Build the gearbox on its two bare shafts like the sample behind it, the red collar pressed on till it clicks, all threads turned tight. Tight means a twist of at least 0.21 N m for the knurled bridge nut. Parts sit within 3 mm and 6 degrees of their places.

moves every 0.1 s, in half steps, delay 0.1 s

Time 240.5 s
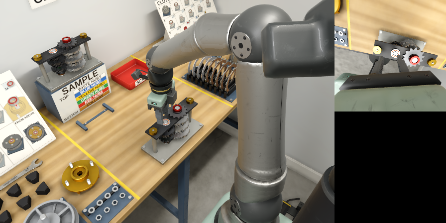C544 R495663419500600500536500593037e537556356

R564498575500480500500
R564500575500480500500e519512542
R561508570502482499500
R552520562502484499500
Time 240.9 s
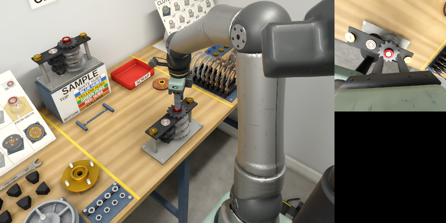C544 R509662436500600500520500598037e540558365

R535534542500488500500
R522542525500492500500
R512536511
R503526503
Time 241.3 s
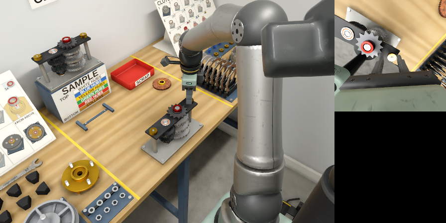C544 R516670444500600500512500599037e541562373

R500514500
hold
R500500500500500500479
hold
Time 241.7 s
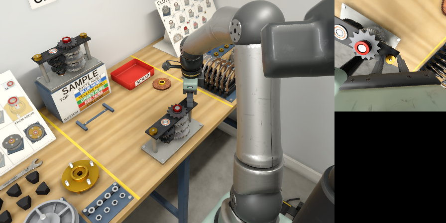C544 R516673444500600500512500599037e541562374

hold
hold
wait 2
R499502498500540500500
R499502498500582500500
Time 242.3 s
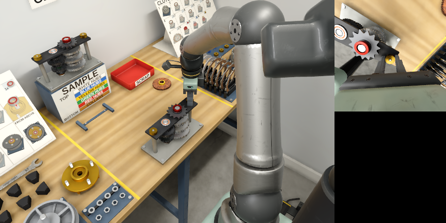C544 R516673444500600500516500599027e540562374

R499502498500596500500
R499502498500592500500
R499502498500558500500e496500499
R498502501500522500500
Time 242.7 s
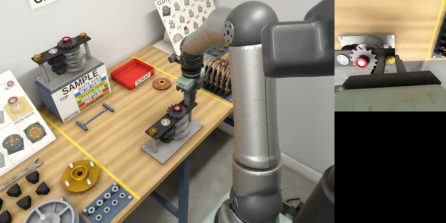C544 R516673444500600500572500569027e537562373

hold
hold
R500502500500502500512
hold
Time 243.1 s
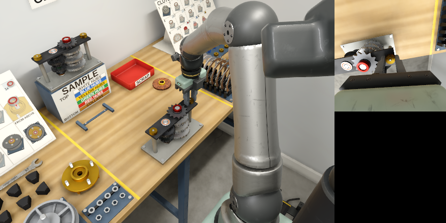C544 R516673444500600500575500566029e538562373

hold
hold
R498498499
R498484499
R498464501500500500522
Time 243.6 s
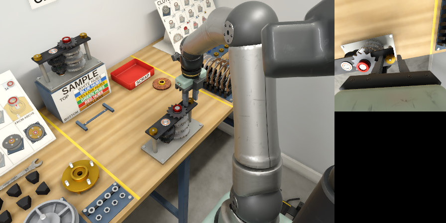C544 R516672444500600500575500566038e538562372

R495434506
R487410512
R479404519
R474410525
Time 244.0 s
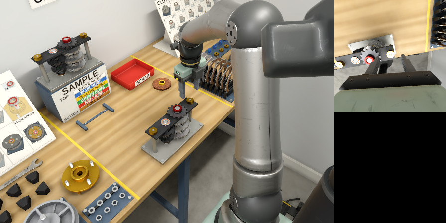C544 R514656446500600500575500566060e538559367

R477432521
R484458515
R492482507
R499496502
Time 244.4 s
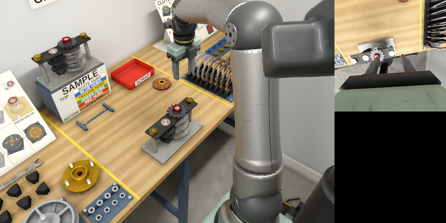C544 R510643450500600500575500566060e537559367

hold
hold
hold
hold
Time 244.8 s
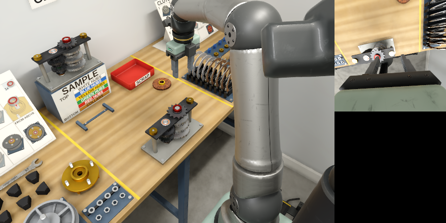C544 R510643450500600500575500566060e537559367

hold
hold
hold
hold
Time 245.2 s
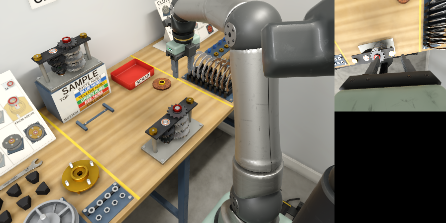C544 R510643450500600500575500566060e537559367

done
